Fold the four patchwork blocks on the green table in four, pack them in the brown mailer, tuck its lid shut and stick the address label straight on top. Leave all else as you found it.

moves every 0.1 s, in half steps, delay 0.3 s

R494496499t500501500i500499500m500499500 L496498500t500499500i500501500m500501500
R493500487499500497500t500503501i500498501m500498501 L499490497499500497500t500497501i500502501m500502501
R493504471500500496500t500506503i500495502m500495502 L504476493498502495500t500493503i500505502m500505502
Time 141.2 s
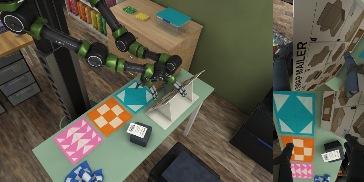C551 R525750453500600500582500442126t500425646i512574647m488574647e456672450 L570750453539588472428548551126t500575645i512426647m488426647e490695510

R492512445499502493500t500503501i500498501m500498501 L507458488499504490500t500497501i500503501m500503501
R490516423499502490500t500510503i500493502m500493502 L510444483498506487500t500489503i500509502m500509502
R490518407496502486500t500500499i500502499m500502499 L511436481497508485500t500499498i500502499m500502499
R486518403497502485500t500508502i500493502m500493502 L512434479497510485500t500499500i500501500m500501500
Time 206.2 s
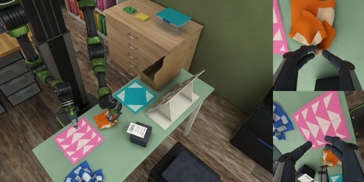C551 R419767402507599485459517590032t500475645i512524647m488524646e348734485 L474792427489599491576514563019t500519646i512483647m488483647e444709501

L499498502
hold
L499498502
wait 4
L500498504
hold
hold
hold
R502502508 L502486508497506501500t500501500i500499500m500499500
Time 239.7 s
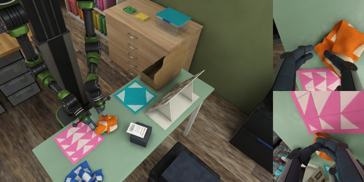C551 R444789407544589487447538576000t500499640i512502643m488504644e347734486 L451795440500600500560500420027t500523645i512478647m488478646e429731539

hold
R499498502501500498500 L500500500500492500500
L502500501498484499500
R497498501504502497500 L502500501498472499500
R497498501505502496500 L503500502500464500500
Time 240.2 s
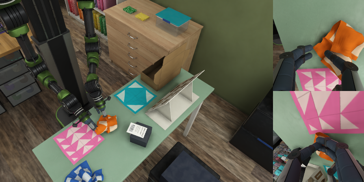C551 R444789407544589487447538576000t500499640i512502643m488504644e347734486 L451794439500600501560500420030t500524645i512477647m488477647e429731538

R497500501506502494500 L504500500500458500500
R498500499506502494500 L504500500500456500500
R498500499506502494500 L504500500500454500500
R498498499506502494500 L504500500500454500500
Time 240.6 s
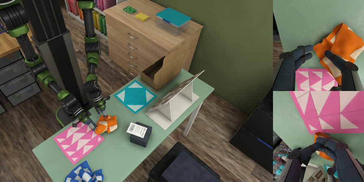C551 R444789407545588488448537577000t500499640i512502643m488504644e347734486 L451795439500600500569500428030t500524645i512477647m488477647e429731537

R497498501506502494500 L506500501500454500500
R497498501506502494500 L506500501500454500500
R497500501506500494500 L505500503500454500500
R497500501506500494500 L503500502500454500500
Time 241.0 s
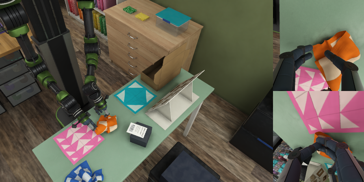C551 R444789407548587490450536579000t500499640i512502643m488504644e347734486 L452795439500600500585500447030t500524645i512477647m488477647e429730534

R497500501506500494500 L504500500500458500500
R497498501505502496500 L503500502500460500500
R497498501505502496500 L504500500500468500500
L503500502500474500500
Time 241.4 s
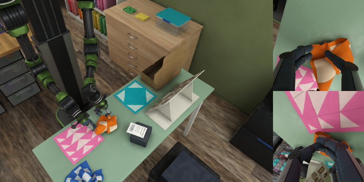C551 R443789407551586493452535580000t500499640i512502643m488504644e347734486 L453795439500600500595500470030t500524645i512477647m488477647e429728530

Rm500483491 L501500503500484500500
hold
hold
hold
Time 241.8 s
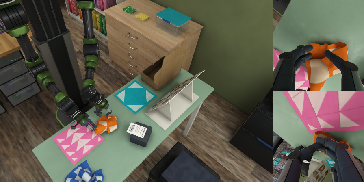C551 R443789406553585495453534582000t500499640i512502643m488504644e347734486 L454795439499600500599501489030t500524645i512477647m488477647e429727526

hold
L502508501
L502516501
L503524502
L503528502
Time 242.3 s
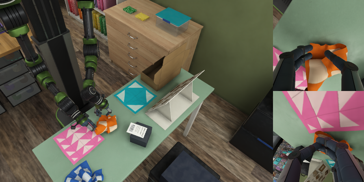C551 R443789406553585495454534582000t500499640i512502643m488504644e347734486 L454795439500600500600500492030t500524645i512477647m488477647e429726525

L503528502
L503526502
L502518501
L502510501
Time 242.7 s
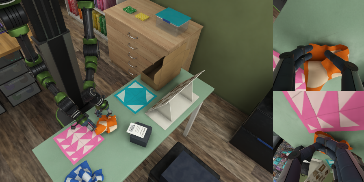C551 R443789406553585495454534582000t500499640i512502643m488504644e347734486 L454799438499600500600501492030t500524645i512477647m488477647e429726524

hold
hold
hold
hold
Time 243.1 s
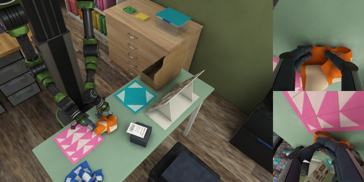C551 R443789406553585495454534582000t500499640i512502643m488504644e347734486 L455802438500600500600500492029t500524645i512477647m488477647e430726523

L499502502
hold
L499504502
hold
hold
L499502502t500501501m500501500
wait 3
L498504503t500498500i500502500m500501500
Lt500493498i500505499m500505499
Lt500489496i500508498m500508498
L498502503t500490497i500507498
Lt500492497i500507498m500507498
L501500503t500507503i500496502m500496502
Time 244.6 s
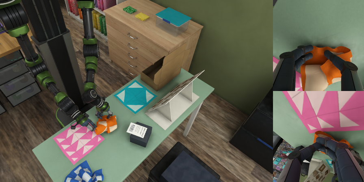C551 R443789406553585495454534582000t500499640i512502643m488504644e347734486 L455802438500600500600500492025t500521645i512479646m488479646e430726523

L501502503t500505503i500497502m500497502
Lt500501501i500500501m500499501
Lt500496500m500502500
Lt500498500i500501500m500501500
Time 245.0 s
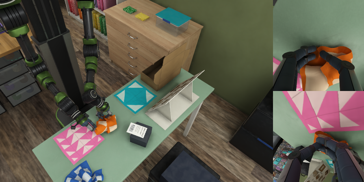C551 R443789406553585495454534582000t500499640i512502643m488504644e347734486 L455803438500600500600500492010t500512642i512486644m488486644e430726523

Lt500496499i500503499m500503499
Lt500498500i500502500m500502500
Lt500495498i500504499m500504499
Lt500495498i500505499m500505499
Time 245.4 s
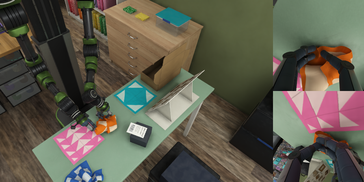C551 R443789406553585495454534582000t500499640i512502643m488504644e347734486 L455803438499600500600501492009t500512643i512486645m488486645e430726523

Lt500491496i500508498m500508498
L499502502
Lt500491496i500508497m500508497
L499502502t500494497i500505498m500506498
Lt500495499i500504499m500504499
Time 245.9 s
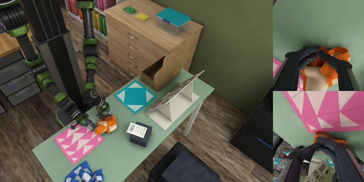C551 R443789406553585495454534582000t500499640i512502643m488504644e347734486 L455803439499600500600501492000t500505641i512492644m488492644e430726523

L499504502t500497500i500502500m500503500
Lt500498500m500502500
Lt500499500i500501500m500502500
L499504502t500498500i500502500
hold
Lt500493497i500506498m500506498
Lt500490495i500508497m500509497
Lt500483490i500514493m500515493
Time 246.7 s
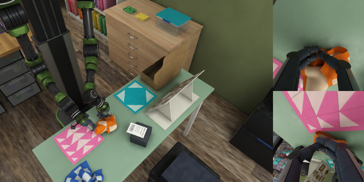C551 R443789406553585495454534582000t500499640i512502643m488504644e347734486 L455803438500600500600500492000t500505642i512493644m488493644e430725523

L501502503t500480487i500517491m500518491
L501502503t500479487
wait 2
R500490504497500501500 L502490505499502497500
R501480507495500504500 L507474508499508493500
R502468513492498507500 L512454511497514489500
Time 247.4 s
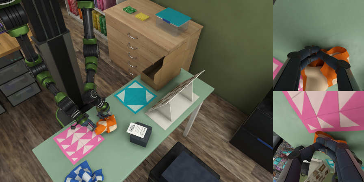C551 R443789406553585495454534582000t500499640i512502643m488504644e347734486 L455803438499600500600501492000t500503641i512495644m488494644e430726523

R505458516489498508500 L517440514497518485500
R505454519488498509500 L522434514497520485500
R508450518486498508500 L524430514498520483500
R512450516484496507500 L529432514496522482500
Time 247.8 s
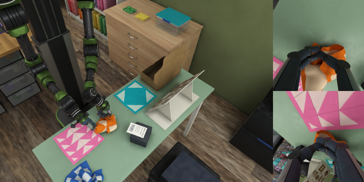C551 R443786407551586493452535581000t500499640i512502643m488504644e346734486 L456799439503600499599497488000t500503641i512495644m488494644e429727526

R515450515484496507500 L531434515496524482500
R517452514485496506500 L534436517494524483500m500518491
R520452513484496505500 L539438517492526482500
R523452513484496505500 L542440519490526481500
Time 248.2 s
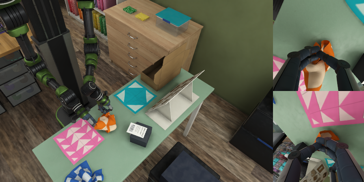C551 R445778409547587487450539577000t500499640i512502643m488504644e344734488 L460788441512599497596487476000t500503641i512495644m488494644e429729532

R524452511484496505500 L546442516490526481500i500517491
R523452508484496505500 L548444517490526481500
R522452505484498505500 L551444515490526481500
R520452505485498503500m500482490 L551444515490526481500
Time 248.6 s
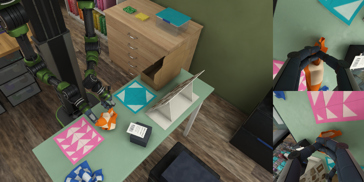C551 R448771411545587480447544572000t500499640i512502643m488505644e344734487 L467778443521597490590477464000t500503641i512495644m488494644e429731540

R520454505485498503500 L552444513490526481500
R520454502486498501500 L550444509490526481500
R519454499487500499500 L547442506490524481500
R520454497487500499500 L545442505489520482500
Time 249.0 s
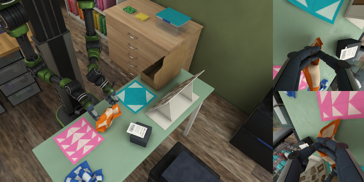C551 R451763412543586473445549567000t500500640i512502643m488505644e346734486 L475770445529594482582466453000t500503641i512495644m488494644e429733547

R519454495485500498500 L545442502486516483500
R521454496486500497500 L544442499486512483500
R521454496486500497500 L545442498486512483500
R522454494488500498500t500518488 L543440497486510483500
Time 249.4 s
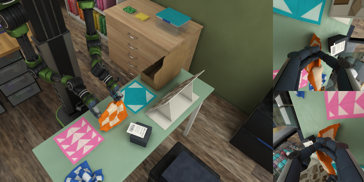C551 R454756411543584467444554563000t500500640i512502643m488505644e347734485 L483761446535590473571456445000t500503641i512495644m488494644e429734552

R521454491488500498500 L544440495485510482500
R521456491488500498500 L541444493485510485500
R519460490488502498500 L538448494487510486500
R516468493489502499500 L531456494489508487500
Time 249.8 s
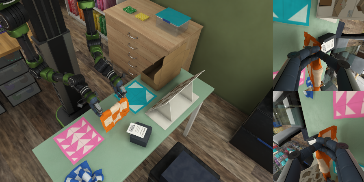C551 R458749410544581461445559559000t500500640i512502643m488505645e350734484 L490751445540584464563446445000t500503641i512495644m488494644e429734554

R513474493 L525464496491506491500
R506482497496500500500 L515476497494504494500
R503490499
hold
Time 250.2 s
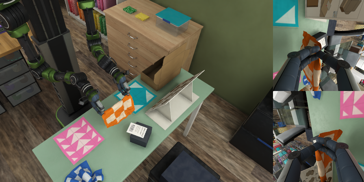C551 R461743408545577455446563556000t500500640i512502643m488505645e353734482 L496743443544578456556438446000t500503641i512495644m488494644e429734554

L499498502499500497500
hold
hold
hold
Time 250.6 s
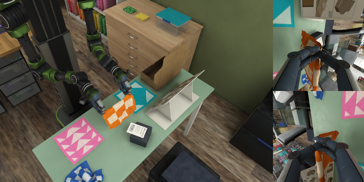C551 R462742408545577454446564555000t500500640i512502643m488505645e354734481 L498741443545577454555436446000t500503641i512495644m488494644e430734554

hold
hold
hold
hold
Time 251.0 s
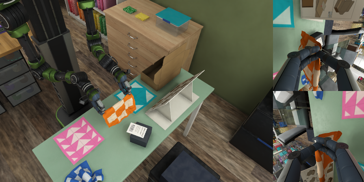C551 R462742408545577454446564555000t500500640i512502643m488505645e354734481 L498741443546576454554435446000t500503641i512495644m488494644e430734554

hold
hold
R491500509 L491498509501500503500
R481500517502500501500 L481500517503500504500
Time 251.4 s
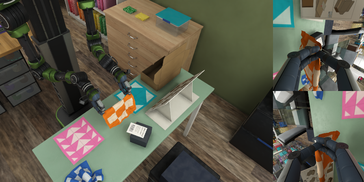C551 R462742408545577454446564555000t500500640i512502643m488505645e354734481 L498741443546576454554435446000t500503641i512495644m488494644e430734554

R468502528503500504500 L470502529504500505500
R459502537506500506500 L461502538506500506500
R454502541506500506500 L455504544506500506500
R451504543508500507500 L454504545508500507500
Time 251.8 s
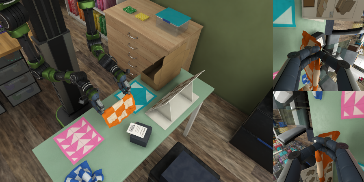C551 R461742409545577455446564555000t500500640i512502643m488505645e353734482 L497742444545577455555436446000t500503641i512495644m488494644e429734555

R452506542507500508500 L454506545508500507500
R451506543507500508500 L454506545508500507500
R452506544507500508500 L454508545508500507500
R452506544508500507500 L454506545508502507500
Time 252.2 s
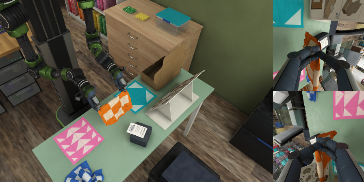C551 R454743415542580457444560557000t500500640i512502643m488505645e347734485 L490742451542580457557440444000t500503641i512495644m488494644e427734561

R452508544508500507500 L453506547508500507500
R452508544508500507500 L453506547507500508500
R452508544508500507500 L454508545507500508500
R452508544507500508500 L454510545507500508500
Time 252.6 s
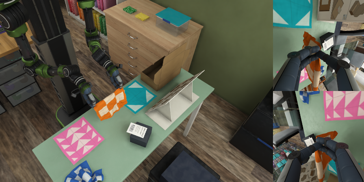C551 R446744422539583460442555559000t500500640i512502643m488505645e340734488 L483744458539583461559444441000t500503641i512495644m488494644e424734567

R454508545505500507500 L454510545508500507500
R454510545506500506500 L454510545506500506500
R454512545508500507500 L454510545506500506500
R454510545508500507500 L454510545506500506500
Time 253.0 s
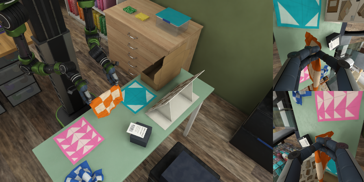C551 R439745429535586464440551561000t500500640i512502643m488505645e333733491 L475745465536586464561449439000t500503641i512495644m488494644e423733574

R456510542508500507500 L455510544508500507500
R460510539506500506500 L460510539506500506500
R466510532504500505500 L466510532506500506500
R474508527503500504500 L474508527
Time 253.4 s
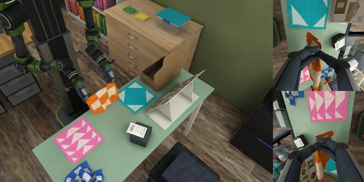C551 R431747436532589467438546563000t500500640i512502643m488505645e326731493 L468747472533588467563453438000t500503641i512495644m488494644e422732581

R483504518503500504500 L483504518503500504500
hold
hold
hold
